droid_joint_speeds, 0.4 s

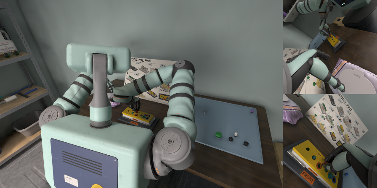R joints 135 32 -91 119 -144 112 -89, 464 41 839, 6 -2 -100, 98 -17 7, 4, tips 13 29 104, 18 45 106, 4 46 106. L joints 141 19 132 77 23 137 -22, 583 308 879, 0 -1 -100, 13 99 -1, 81, tips 13 10 103, 18 -89 104, 3 -90 105. Torso joints 80. Base. Camera -127 -263 1342, 78 34 -52, 35 -93 -9

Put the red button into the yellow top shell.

[-0.04, -0.09, -0.02, -0.02, -0.07, 0.04, 0.05, 1.00, 0.000, 0.000, 0.000, 0.000, 0.000, 0.000, 0.000, 0.000, 0.000, 0.00, 0.00, 0.00, 0.00, 0.00, 0.00, 0.00, 0.00, 0.000, 0.000, 0.000, 0.000, 0.000, 0.000, 0.000, 0.000, 0.000, 0.000, 0.000, 0.000, 0.000]
